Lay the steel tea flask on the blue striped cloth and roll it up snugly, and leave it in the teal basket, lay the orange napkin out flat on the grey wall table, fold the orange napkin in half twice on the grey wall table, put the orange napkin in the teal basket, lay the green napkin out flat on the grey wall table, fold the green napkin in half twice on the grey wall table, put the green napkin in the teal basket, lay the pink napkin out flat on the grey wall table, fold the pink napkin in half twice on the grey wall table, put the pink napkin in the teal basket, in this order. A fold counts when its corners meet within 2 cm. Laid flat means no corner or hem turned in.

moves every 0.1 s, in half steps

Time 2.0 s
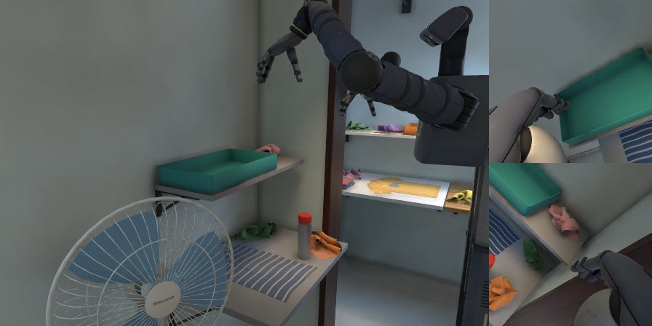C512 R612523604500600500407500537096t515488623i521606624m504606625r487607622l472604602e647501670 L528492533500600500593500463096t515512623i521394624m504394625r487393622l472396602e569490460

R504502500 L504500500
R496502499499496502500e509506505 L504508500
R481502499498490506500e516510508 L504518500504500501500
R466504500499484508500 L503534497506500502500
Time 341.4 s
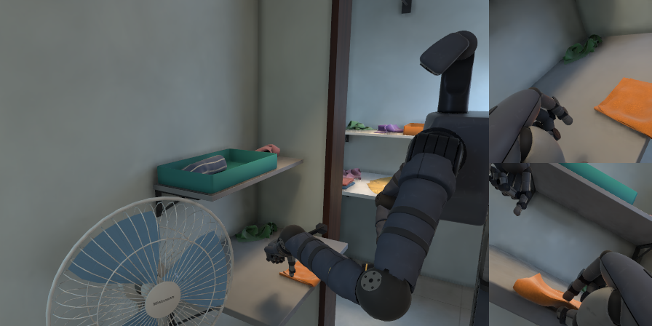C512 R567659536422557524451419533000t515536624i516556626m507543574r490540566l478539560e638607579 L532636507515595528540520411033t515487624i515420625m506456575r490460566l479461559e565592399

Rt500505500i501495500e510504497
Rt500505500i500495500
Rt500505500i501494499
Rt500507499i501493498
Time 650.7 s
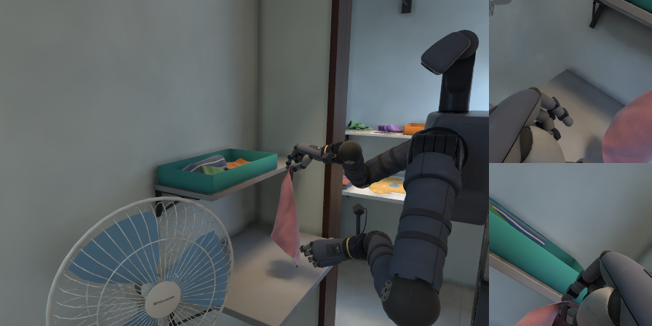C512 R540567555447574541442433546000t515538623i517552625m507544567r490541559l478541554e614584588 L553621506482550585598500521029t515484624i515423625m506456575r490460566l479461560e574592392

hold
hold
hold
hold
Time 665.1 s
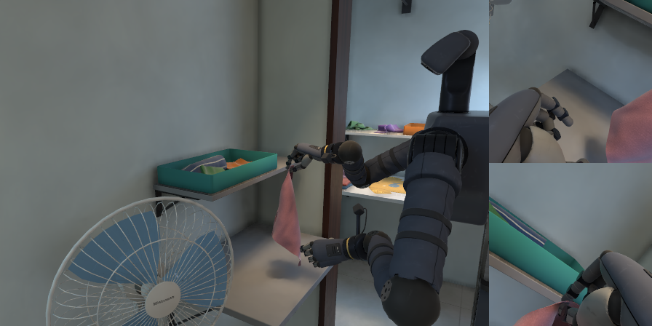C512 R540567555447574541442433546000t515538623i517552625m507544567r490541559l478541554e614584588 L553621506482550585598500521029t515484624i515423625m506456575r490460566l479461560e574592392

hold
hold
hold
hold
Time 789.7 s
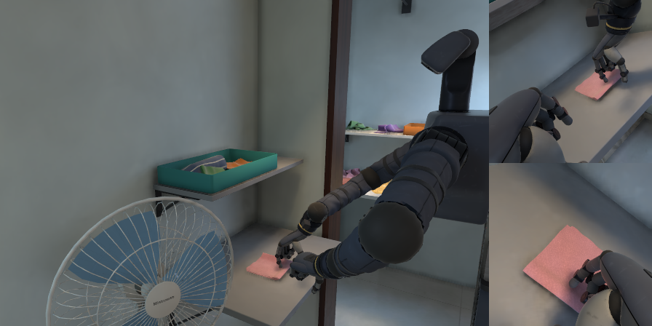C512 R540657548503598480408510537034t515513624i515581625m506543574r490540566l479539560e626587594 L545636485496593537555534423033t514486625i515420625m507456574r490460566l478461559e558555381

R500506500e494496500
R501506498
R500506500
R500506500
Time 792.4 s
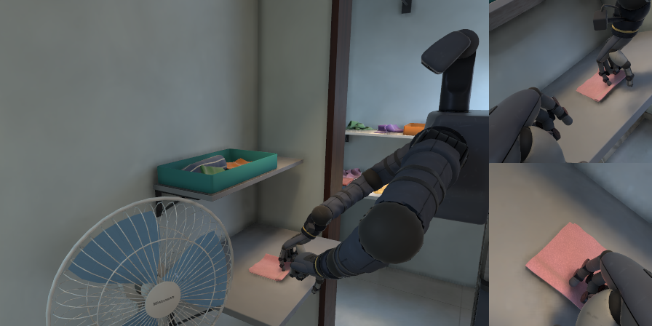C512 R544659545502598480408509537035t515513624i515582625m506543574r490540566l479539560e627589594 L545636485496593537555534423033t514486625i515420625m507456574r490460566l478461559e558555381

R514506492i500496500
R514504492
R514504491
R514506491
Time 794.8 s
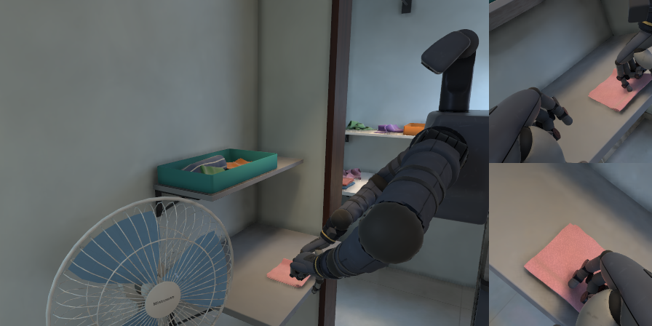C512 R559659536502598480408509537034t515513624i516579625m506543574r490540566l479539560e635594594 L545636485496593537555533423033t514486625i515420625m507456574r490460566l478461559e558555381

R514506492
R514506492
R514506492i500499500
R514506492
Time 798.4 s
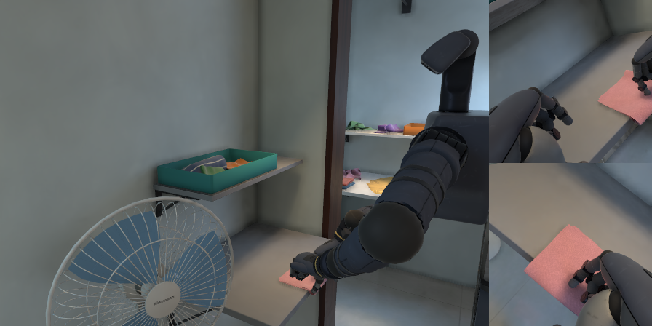C512 R569657529503598480408510537034t515513624i515580626m506543574r490540566l479539560e654609581 L545636485496593537555533423033t514486625i515420625m507456574r490460566l478461559e558555381

Re536530445
R500502500
Re507506488
hold
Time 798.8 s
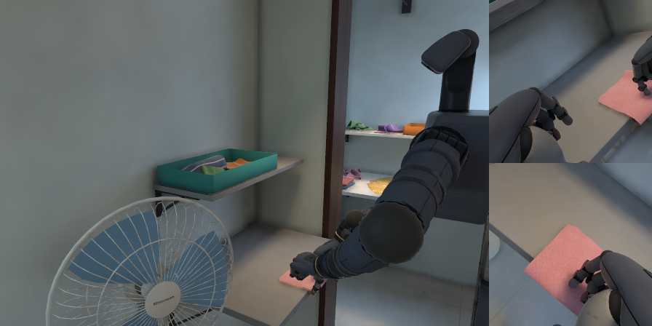C512 R569658529503598480408510537034t515513624i515580626m506543574r490540566l479539560e659613574 L545636485496593537555534423033t514486625i515420625m507456574r490460566l478461559e558554381

hold
hold
R501500498510504508500
R501502498519508518500i500501500
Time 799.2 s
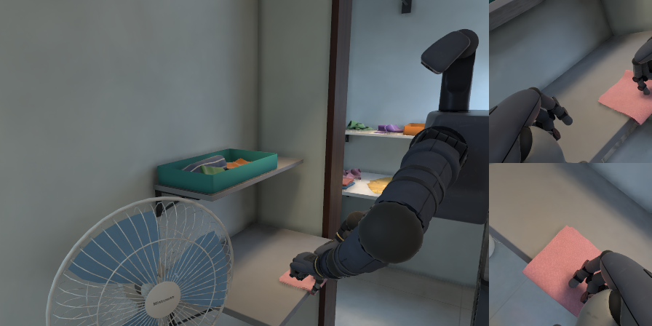C512 R569658529498599485408504539034t515513624i515580626m506543574r490540566l479539560e659614573 L545636485496593537555533423033t514486625i515420625m507456574r490460566l478461559e558554381

R500504496522508521500
R500506496524508522500t500499501
R500506496524510522500
R500506496521510523500t500499500i500501500
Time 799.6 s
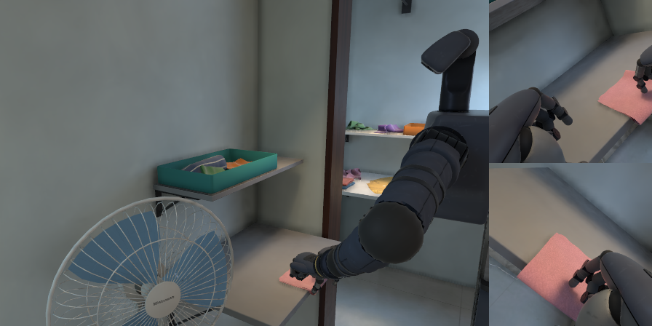C512 R568659529481598503412482544036t515512625i515581626m506543574r490540566l479539560e663616567 L545636485496593537555533423033t514486625i515420625m507456574r490460566l478461559e558554381

R500508496521508523500
R501508496522508521500t500499500i500501500
R502508494522510521500t500499500i500501500
R500506494522510521500t500499500i500501500e499506476
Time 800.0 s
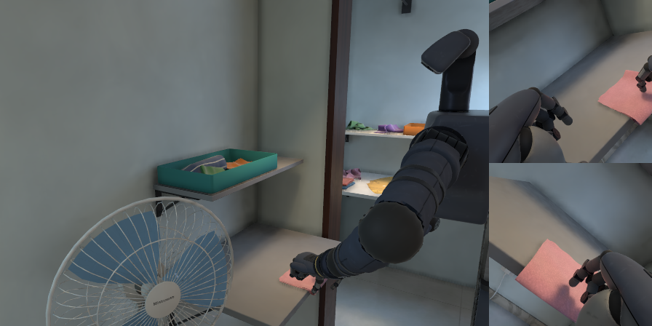C512 R568660529466592520420460545037t515511625i515582626m506543574r490540566l479539560e666618560 L545636485496593537555533423033t514486625i515420625m507456574r490460566l478461559e558554381

R500508494522510521500t500499500
R500508494522510521500t500499500i500501500
R502510494522508521500t500499500
R502508494522508521500t500499500i500501500
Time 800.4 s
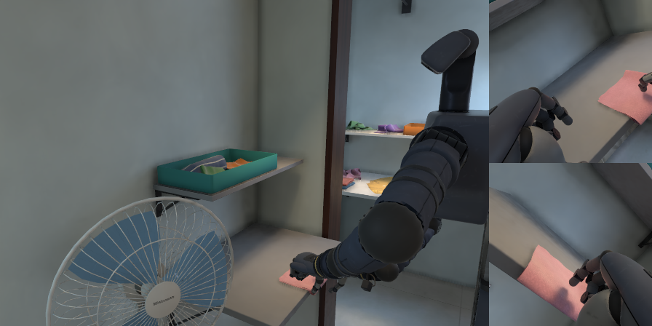C512 R567662528453580538432440542038t515510624i515583626m506543574r490540566l479539560e665619555 L545636485496593537555533423033t514486625i515420625m507456574r490460566l478461559e558555381

R501510492522510521500t500499500
R500510494520508521500t500501500i500499500
R494504500514504514500t500506500i501495500m500500499r500500499l500500499
R484498509506502507500t500502500i500498500m500500501r500500501l500499500
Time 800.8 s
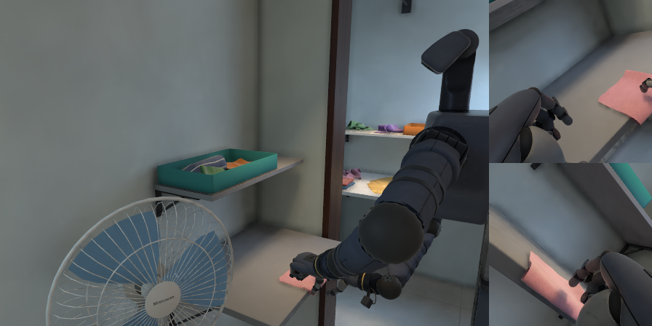C512 R566663528446568549442427537035t515513625i515581626m506543573r490540565l479539559e661620548 L545636484496593537555534423033t514486625i515420625m507456574r490460566l478461559e558555381

R480496514t500504500i500497500m499500500r500501500
R480494514501500503500t500499500i500499500m500500501r500500501
R480494514t500500499i500500499
R482496512501500503500t500502500i500498500l501501500
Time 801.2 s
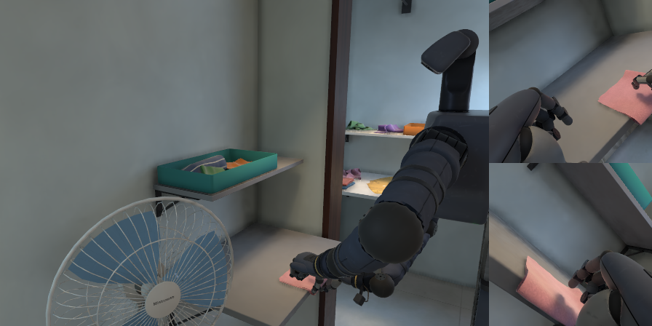C512 R561661531445567550443426536033t515513624i515580625m506543574r490540566l478538560e658619549 L545636485496593537555533423033t514486625i515420625m507456574r490460566l478461559e558555381

R492496505t500504500i500496500r500500499
R500494500501500503500t500503500i500497500
R503492499503500503500t500503500i500497500
R505494498t500507499i500493499m500500498r500500498l500500498
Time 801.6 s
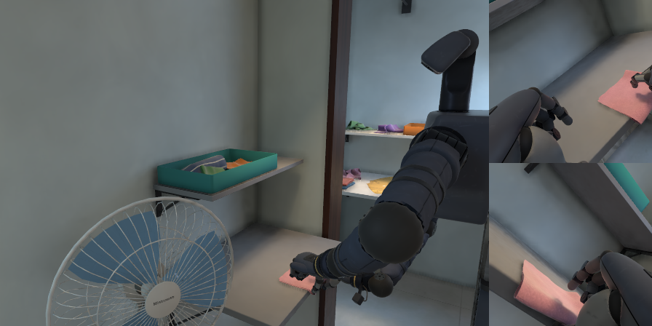C512 R561660531443565551445424535027t515517624i515576625m506543574r490540566l479539560e658619549 L545636485496593537555533423033t514486625i515420625m507456574r490460566l478461559e558555381

R505494498502500501500t500504500i500496500m499500500r500500501l500499500
R503494499501500503500t500504500i500496500r500500501
R503494499501500503500t500503501m500500501l500500501
R503496499501500503500t500503500i500496500r500500499l500501500
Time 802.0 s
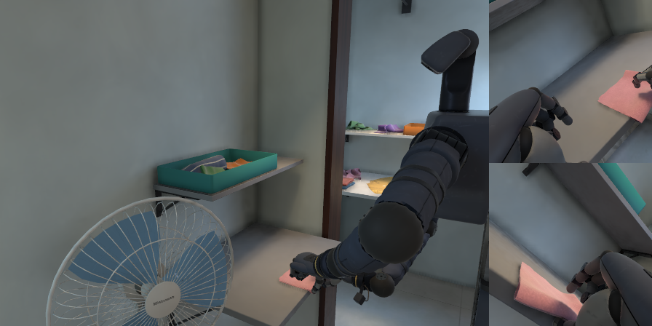C512 R562659531443563552446423534020t515523624i515571625m506543574r490540566l479539560e658619550 L545636485496593537555533423033t514486625i515420625m507456574r490460566l478461559e558555381

R503496499501500503500i500497500r500501500
R500496500503500503500t500503500
R500498500t500507499i500494499m500500498r500500498l500500498
R501498498501500503500t499500500i500499500m500501500r500499500l500499500
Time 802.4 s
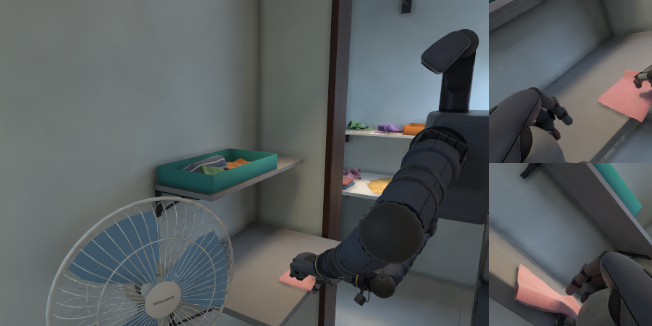C512 R562658530441562553448422533012t515528624i515566625m506543573r490540565l479539558e658619549 L545636485496593537555533423033t514486625i515420625m507456574r490460566l478461559e558555381

Rt500503499i500495499
Rt500500501i500500501m500500502r500500501l500500501
Rt500503500i500498500m500500501
Rt501507499i501494499m500500497r500501498l500501498
Rt500499500i500501500m499500500r500500501l501500500
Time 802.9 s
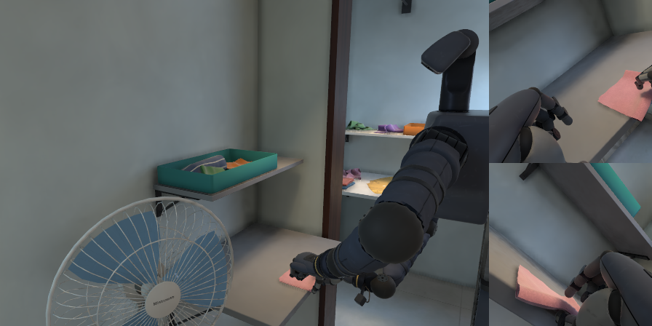C512 R562658530441561553448421533007t516531624i516562625m506544573r490540565l478539558e658619549 L545636485496593537555533423033t514486625i515420625m507456574r490460566l478461559e558555381

Rm500500501r500500501
Rl500500501
hold
Rt500502500i500498500
Rt500504499i500496499m500500499r500500499
R502500501501500503500t500502500i499499500m499500500r499500500
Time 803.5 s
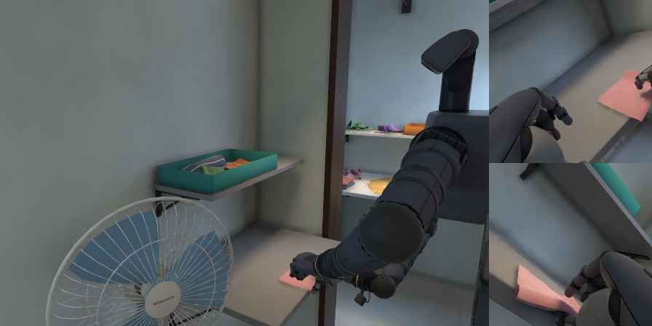C512 R562658530441561553448421533009t515530624i516564625m506544574r490540566l478539559e658619549 L545636485496593537555533423033t514486625i515420625m507456574r490460566l478461559e558555381

Rt500502500i500499500
R503502499t500505499i500495499m500500498r500500498l501500499
R503502499501500503500t500504500i500496500m501500500r501500500l501500500
R503502499t500499500i500501500m500500501
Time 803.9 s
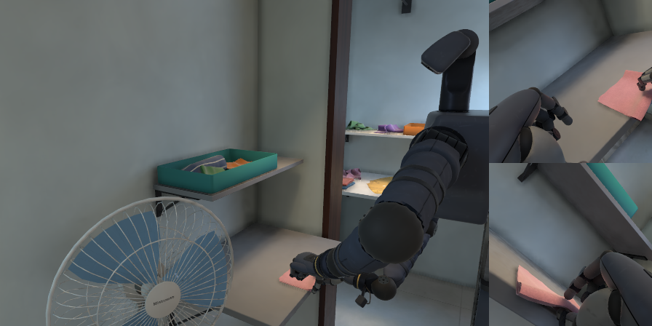C512 R562658530440559553450420532004t515534624i516561625m507544573r490540565l479539559e658619549 L545636485496593537555533423033t514486625i515420625m507456574r490460566l478461559e558555381

R503502499501500503500t500502499i500498499m500500501r500501500
R503504499501500503500t500503501i500496501r499500500
R503504499503500503500t500502501i500498501
Rt500502501i500497501r500500501
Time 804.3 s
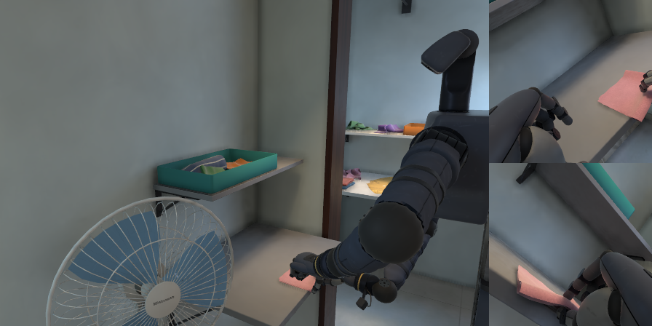C512 R563659530438557554452418531001t515535625i516559626m506544574r490540566l479539559e658619548 L545636485496593537555533423033t514486625i515420625m507456574r490460566l478461559e558555381

R500502500t500505500i501494500
Ri501494500
Rt500505500i501493499
Rt500505500i501493498
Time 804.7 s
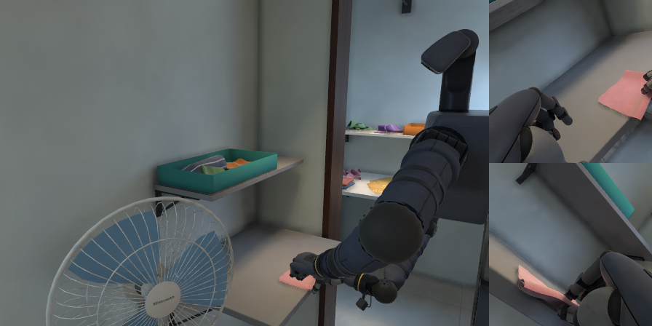C512 R563659530438557554452418531000t515538625i516554626m506544574r490540566l479539559e658619548 L545636485496593537555533423033t514486625i515420625m507456574r490460566l478461559e558555381

Rt500507500i501493498
Ri501497499
Rt501508497i501492498r500500499
Rt501512495i502486495m500500497r500500497l500500498
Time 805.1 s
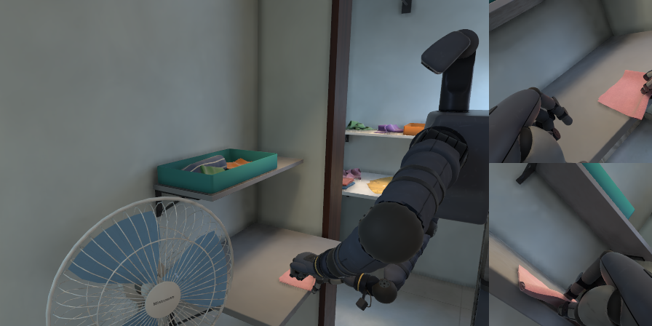C512 R563659530438557554452418531000t514540626i516554626m506544574r490540566l479539559e658619548 L545636485496593537555533423033t514486625i515420625m507456574r490460566l478461559e558555381

Rt502516494i503481493
Rm500500497r500500497l501500497
Rm500500497r500500497
Rm500500497r500500497l501500498
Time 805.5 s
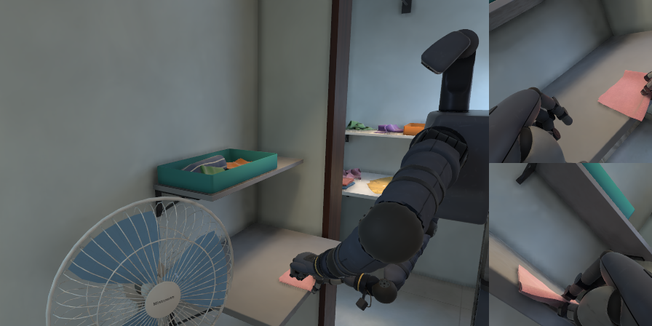C512 R563659530438557554452418531000t515539626i519553626m506544569r490540562l479539556e658619548 L545636485496593537555533423033t514486625i515420625m507456574r490460566l478461559e558555381

Rm500500497r500500497l500500498
Rm500500497r500500497l500500498
Rm500500497l500500498
R499490502m500500497r500501497l500501498
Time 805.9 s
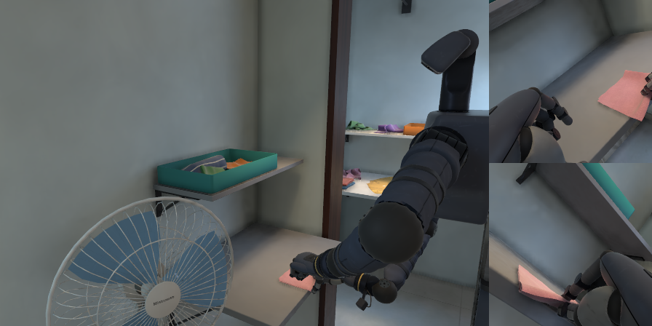C512 R563659530438557554452418531000t515539626i519553626m506544566r491540559l479540553e658619548 L545636485496593537555533423033t514486625i515420625m507456574r490460566l478461559e558555381

R497478503498500499500m500500497l500501498
R492466505497500497500m500501498e501498520
R488456508498500495500r499501499l500501499
R485450511498500495500m500501499
